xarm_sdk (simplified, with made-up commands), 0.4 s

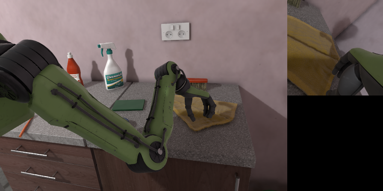R 511 -426 923, -9 -18 -98, 73 -68 5, 39, tips 15 20 125, 21 74 125, 4 74 125, -12 74 122. Camera -194 -576 1361, 79 43 -43, 43 -90 -9
arm.set_servo_cartesian([510.7, -425.8, 923.2, 176.8, 11.1, 46.4])
arm.set_gripper_position(345)
arm.move_thumb(15.1, 19.8, 124.5)
arm.move_index(20.6, 73.6, 125.4)
arm.move_middle(3.7, 73.8, 125.3)
arm.move_ring(-12.5, 73.6, 121.9)

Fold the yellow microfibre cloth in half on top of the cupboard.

arm.set_servo_cartesian([507.2, -426.6, 899.6, 177.1, 10.6, 46.5])
arm.set_gripper_position(347)
arm.move_thumb(14.9, 19.3, 124.8)
arm.move_index(20.4, 74.0, 125.6)
arm.move_middle(4.1, 73.8, 125.3)
arm.move_ring(-12.3, 74.0, 122.0)
